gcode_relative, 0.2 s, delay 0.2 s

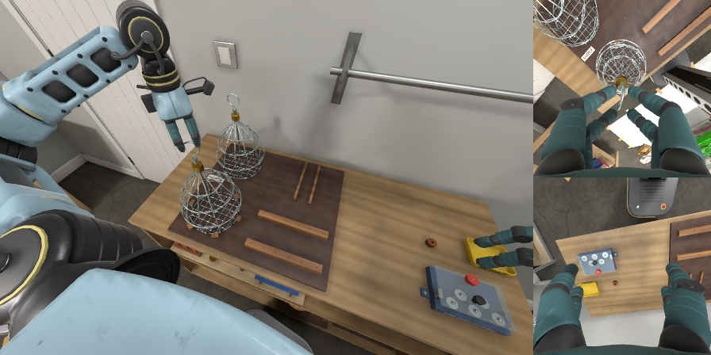R 387 -274 349, 0 0 -100, 0 100 0, 112, tips 19 -66 131, 19 66 131, -19 66 131, -19 -66 131. L 347 392 354, 0 0 -100, -55 -84 0, 14, tips 19 15 131, 19 -15 131, -19 -15 131, -19 15 131. Base. Head 30 50. Camera 119 39 661, 56 32 -77, 50 -87 0

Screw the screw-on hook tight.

T2 G91 G1 X0.1 Y0.5 Z0.5 A0.0 B0.0 C22.6 S13.5
